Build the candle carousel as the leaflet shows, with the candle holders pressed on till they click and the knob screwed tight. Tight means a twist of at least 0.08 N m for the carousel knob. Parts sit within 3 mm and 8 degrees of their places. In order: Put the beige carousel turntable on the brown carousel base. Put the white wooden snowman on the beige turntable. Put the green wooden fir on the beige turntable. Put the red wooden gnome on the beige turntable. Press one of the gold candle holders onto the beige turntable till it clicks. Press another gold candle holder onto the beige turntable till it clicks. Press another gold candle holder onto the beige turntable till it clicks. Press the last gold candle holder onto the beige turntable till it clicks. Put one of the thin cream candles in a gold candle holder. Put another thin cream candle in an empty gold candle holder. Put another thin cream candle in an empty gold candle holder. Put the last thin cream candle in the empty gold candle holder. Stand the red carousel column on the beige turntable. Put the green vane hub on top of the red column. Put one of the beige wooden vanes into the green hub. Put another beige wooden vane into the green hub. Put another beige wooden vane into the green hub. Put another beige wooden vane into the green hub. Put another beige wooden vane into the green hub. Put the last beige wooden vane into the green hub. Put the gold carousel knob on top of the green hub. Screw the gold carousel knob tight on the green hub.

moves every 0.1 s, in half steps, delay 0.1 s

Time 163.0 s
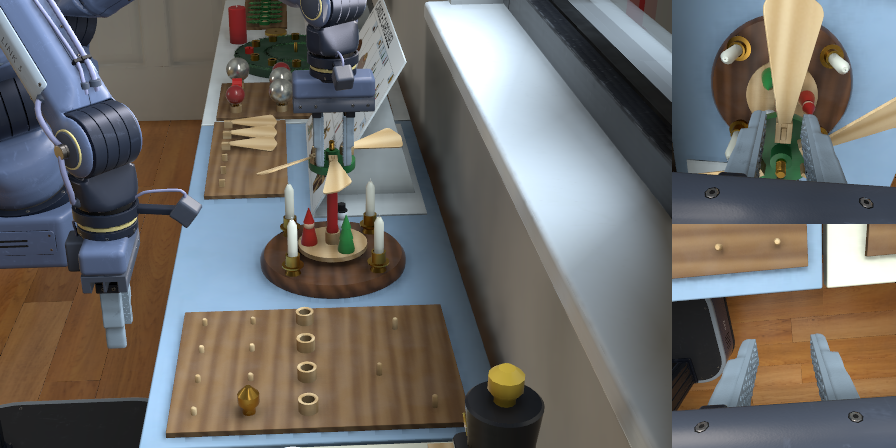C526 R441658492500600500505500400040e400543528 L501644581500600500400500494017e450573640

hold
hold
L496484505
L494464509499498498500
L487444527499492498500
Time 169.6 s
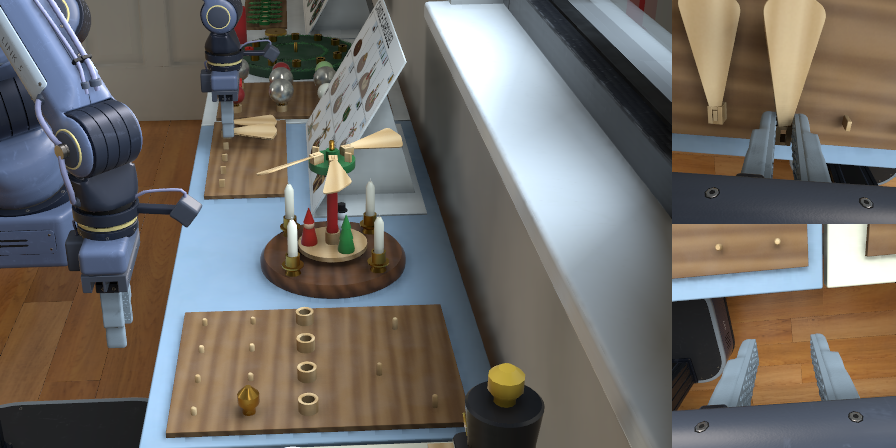C526 R441658492500600500505500400040e400543528 L452679699500600500505500400012e425547701

L516480466500486500500
L531466440500476500500e495482465
L541456419499468498500
L550448404499464498500
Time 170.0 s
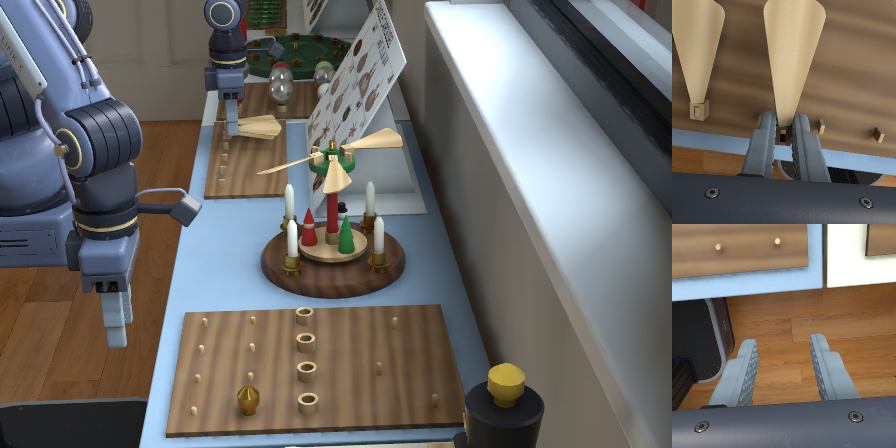C526 R441658492500600500505500400040e400543528 L456674690500600500518500402012e424544694

L552444396500462500500
L555442392498460501500
L553444393498458501500
L552446396499458498500
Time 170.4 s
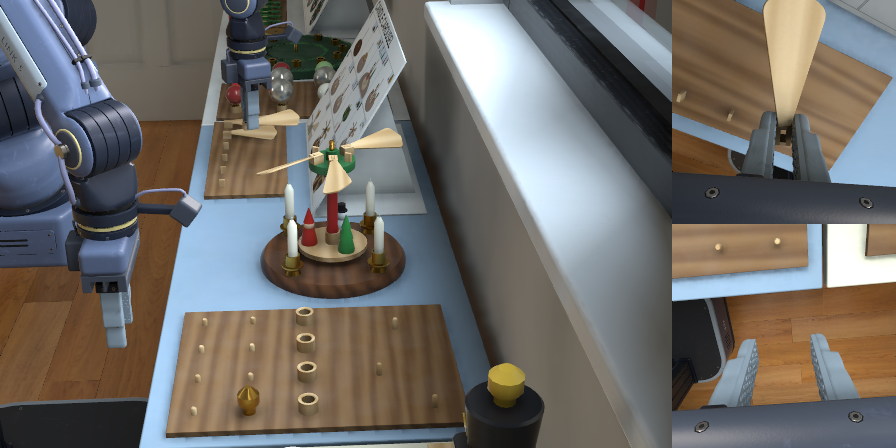C526 R441658492500600500505500400040e400543528 L467663669500600500544500410012e424540681

L551446394499456498500
L551446394500454500500
L553446390498452501500
L551450394499452498500
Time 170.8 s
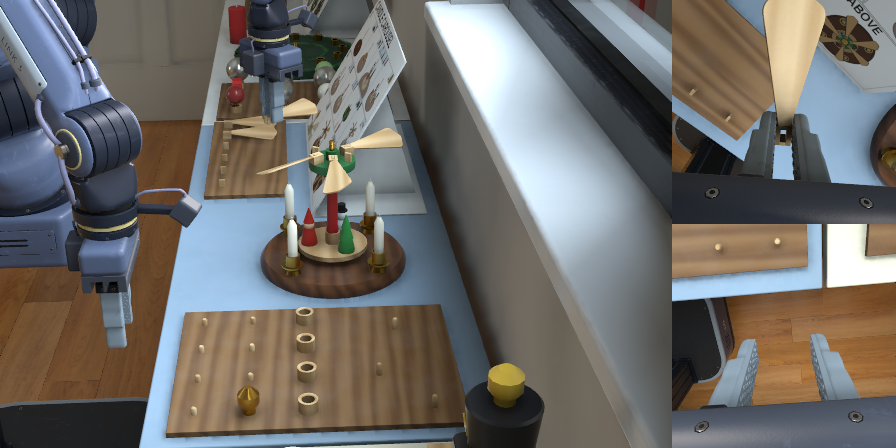C526 R441658492500600500505500400040e400543528 L479651646500600501571501430012e425541666

L550452392499450498500
L549454391499446498500
L550456385500442500500
L548462389500442500500
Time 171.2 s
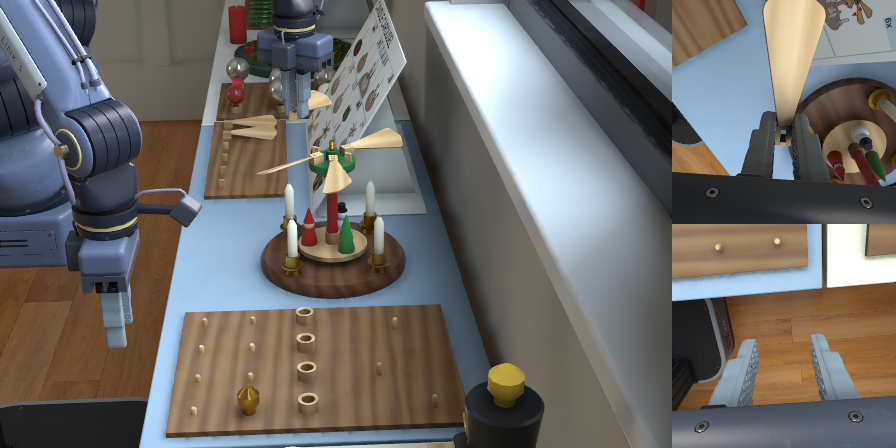C526 R441658492500600500505500400040e400543528 L489641623500600501592500460012e428546650

L546468390499442498500
L539484409499450498500
L530502429499460498500
L517514456499476498500
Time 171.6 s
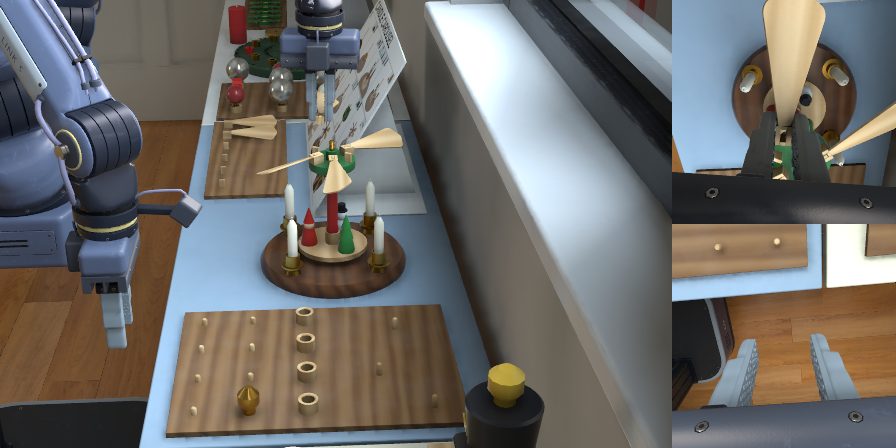C526 R441658492500600500505500400040e400543528 L498637602499600501600501498012e433556636

L508520479499488498500
L502512496
hold
hold
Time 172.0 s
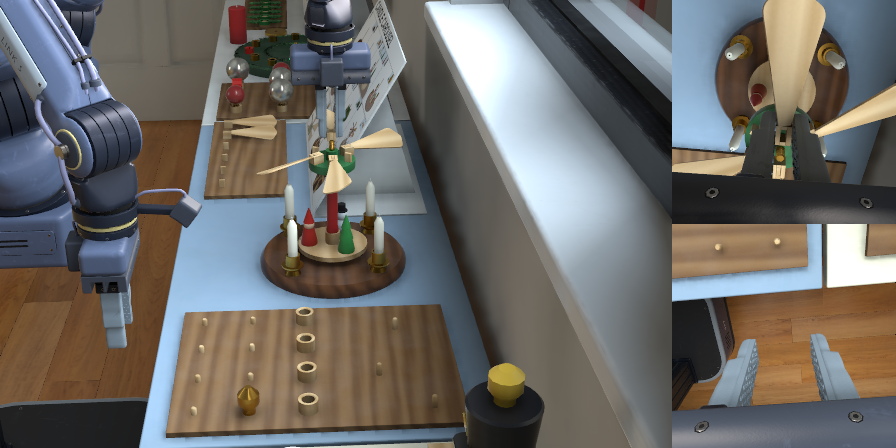C526 R441658492500600500505500400040e400543528 L500640597500600500600500506012e434559633

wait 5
L497498502
hold
hold
hold
L497500502504500500500
L497502502509500499500
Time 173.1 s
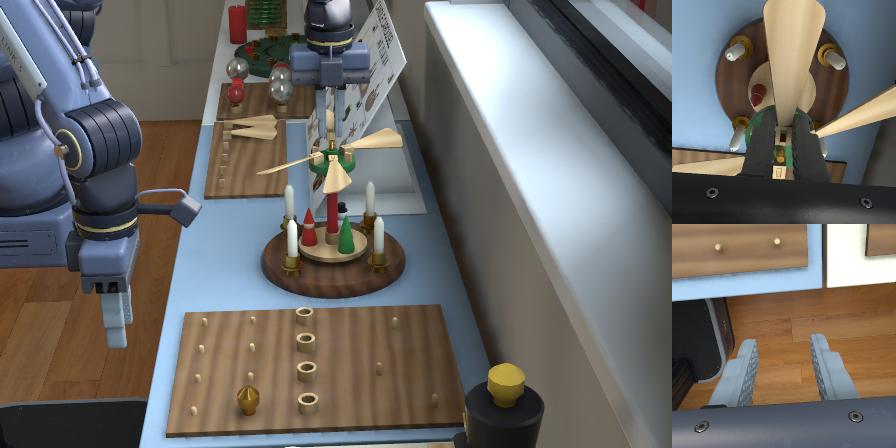C526 R441658492500600500505500400040e400543528 L500640597500600501600500506012e434559633

L498508501507500500500
L499516503
L499520506
L498516504
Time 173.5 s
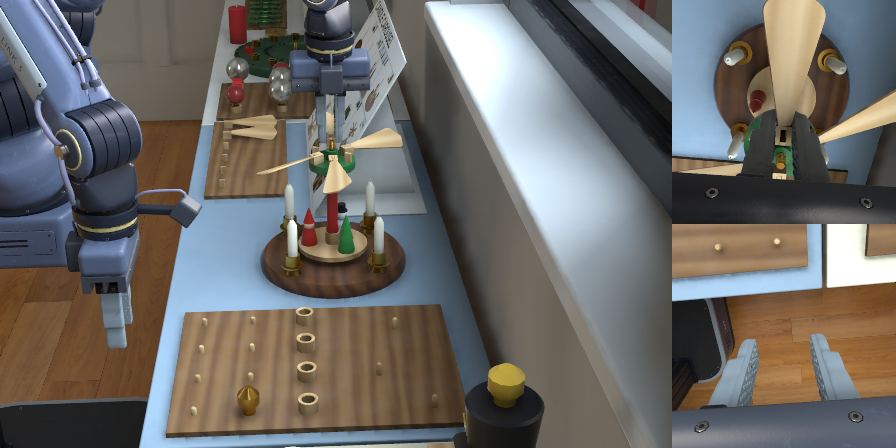C526 R441658492500600500505500400040e400543528 L500643597500600505600500506012e435560631

L497508502
hold
hold
hold
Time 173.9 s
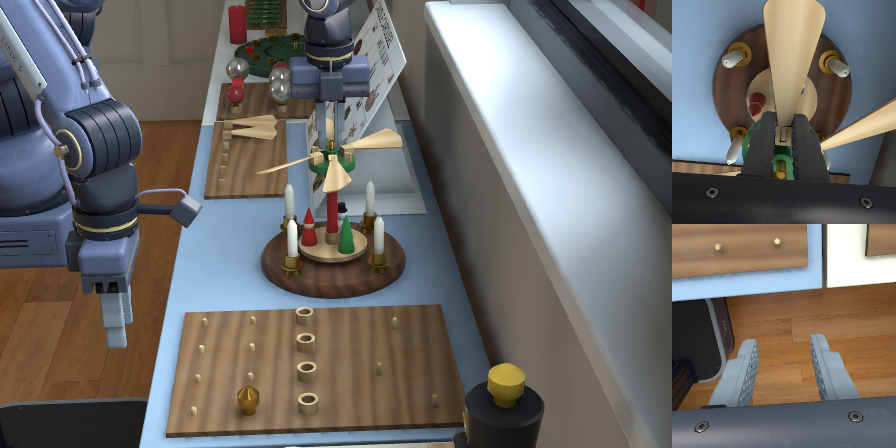C526 R441658492500600500505500400040e400543528 L500644597500600505600500506012e435561631

L499498503500500500514
L499498503500500500505
hold
hold
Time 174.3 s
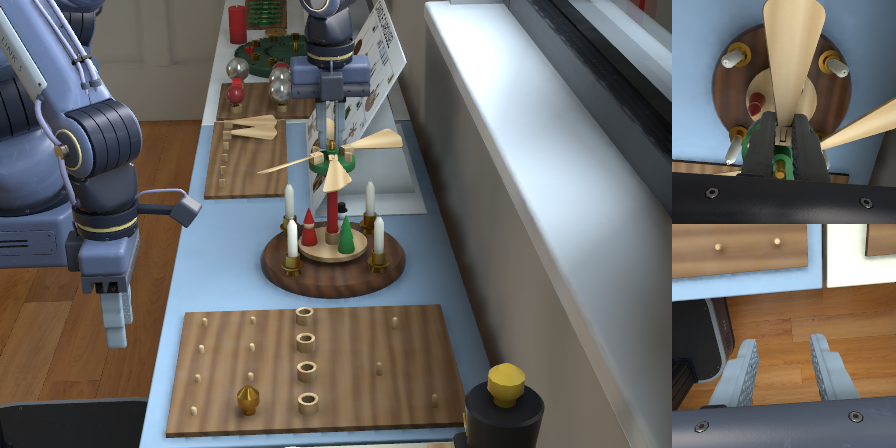C526 R441658492500600500505500400040e400543528 L500644597500600505600500506012e435561631

hold
hold
hold
hold
L497490502
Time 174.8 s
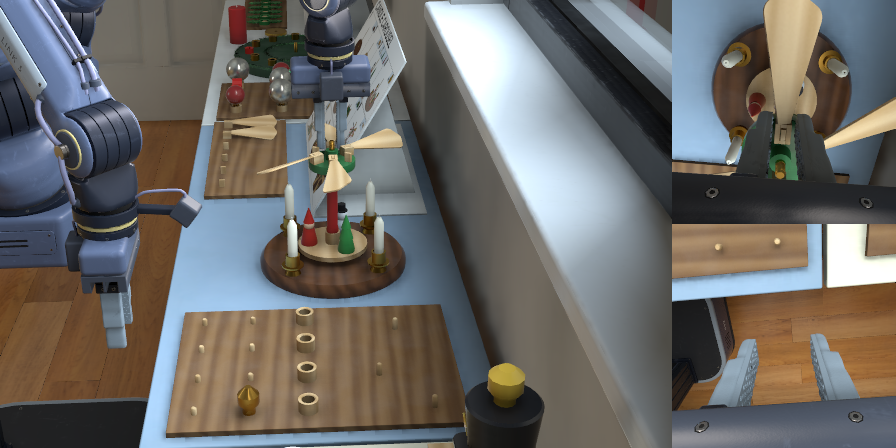C526 R441658492500600500505500400040e400543528 L500644597500600505600500506017e435561631

L496472505
L488454522500506500500
L477446550500516500500
L467456578500526500513
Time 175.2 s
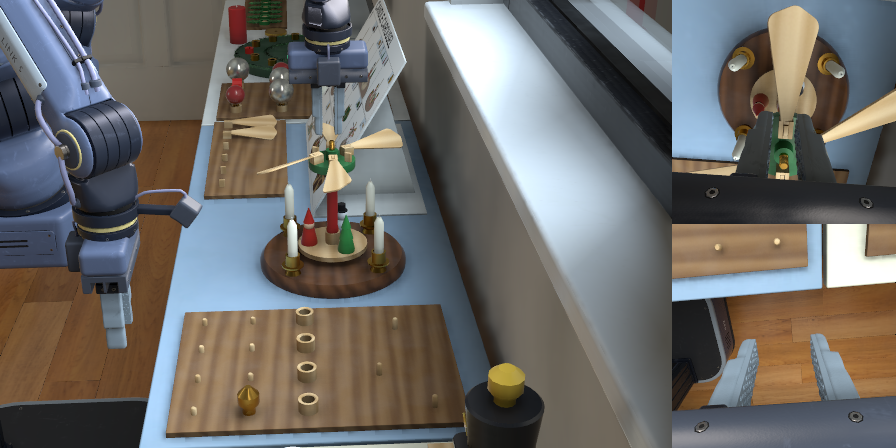C526 R441658492500600500505500400040e400543528 L498637602500600505600500501017e432555635

L457476603499532498500
L451498617498536501500
L452514618498536501500
L452524618500536500500
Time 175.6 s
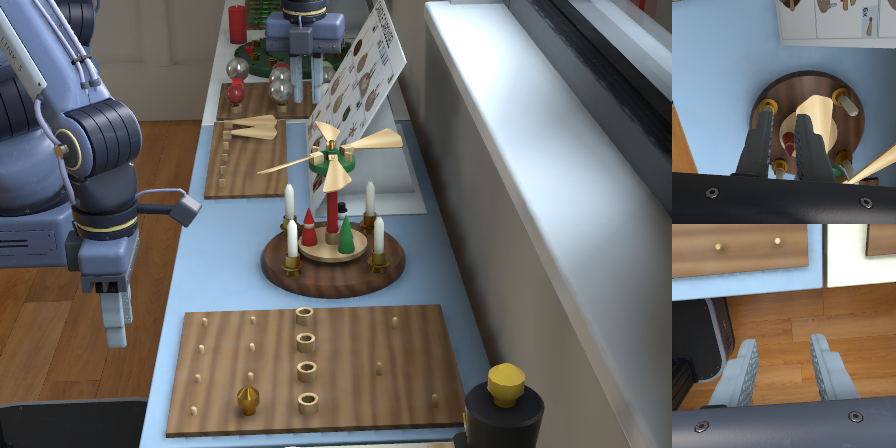C526 R441658492500600500505500400040e400543528 L489635624501600503597500477028e424543651

L450528619500536500500
L451530614501536502500
L453534615499538503500
L453536615498540501500
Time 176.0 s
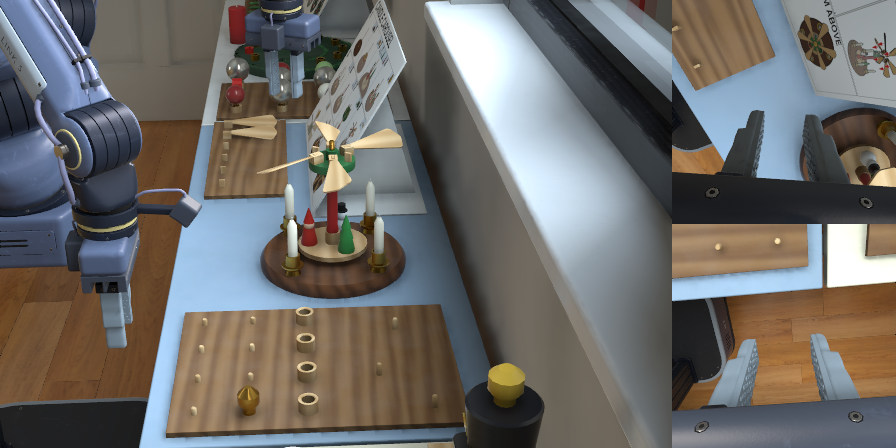C526 R441658492500600500505500400040e400543528 L480642648502600503588500452030e419538668

L451538617500540500500
L450540612500540500500
L451542609501542502500
L451546609499544503500
